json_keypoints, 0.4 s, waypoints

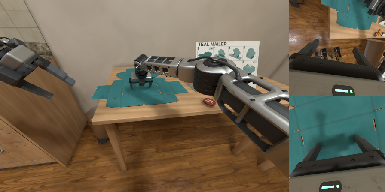R 679 -54 798, 48 0 -88, 0 -100 0, 110. L 430 239 953, 21 -49 -85, -15 -87 47, 110. Base. Head -7 36. Camera 125 -11 1121, 80 -10 -59, -12 -99 0
{"right": {"points": [620.9, -54.0, 903.4, 678.5, 10.8, 798.1, 678.6, -118.9, 798.2]}, "left": {"points": [404.8, 297.8, 1054.8, 420.6, 182.5, 983.5, 439.5, 295.7, 922.9]}, "base": [0.0, 0.0, 0.000], "head": [-0.122, 0.631]}

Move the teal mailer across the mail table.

{"right": {"points": [572.0, -40.8, 889.6, 628.1, 25.0, 784.0, 629.4, -105.0, 783.7]}, "left": {"points": [471.7, 306.1, 1027.8, 505.6, 176.5, 1001.9, 507.8, 261.6, 904.0]}, "head": [-0.119, 0.631]}
